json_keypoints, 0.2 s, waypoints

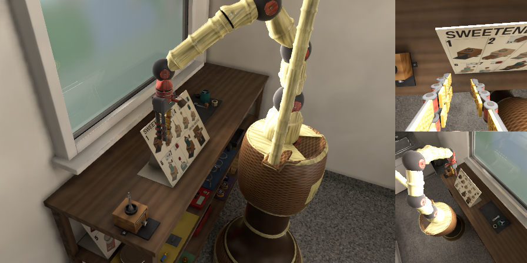R 369 414 1088, -1 1 -100, 20 -98 -1, 36. Base. Camera -338 1153 1823, 48 -66 -58, -79 -61 4
{"arm": {"points": [369.8, 413.0, 1208.2, 363.6, 441.7, 1088.6, 374.8, 387.2, 1087.9]}, "base": [0.0, 0.0, 0.000]}

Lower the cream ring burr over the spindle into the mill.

{"arm": {"points": [382.9, 357.3, 1203.7, 376.6, 387.3, 1083.8, 388.1, 327.7, 1083.6]}, "base": [0.1, -0.1, 0.000]}
